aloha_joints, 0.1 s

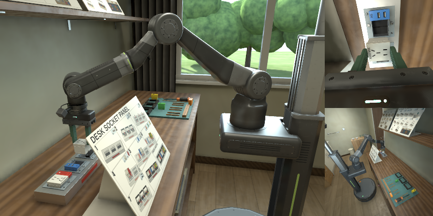R joints -29 67 46 0 68 120, 695 281 127, 0 -1 -100, 100 0 0, 49. Torso joints 520. Base. Camera 216 1038 541, 20 -93 -32, -98 -21 0
[-0.512, 1.166, 0.797, -0.007, 1.179, 2.090, 0.44, 0.520, 0.000, 0.000, 0.000]

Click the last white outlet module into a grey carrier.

[-0.547, 1.225, 0.703, -0.003, 1.209, 2.123, 0.35, 0.520, 0.000, 0.000, 0.000]
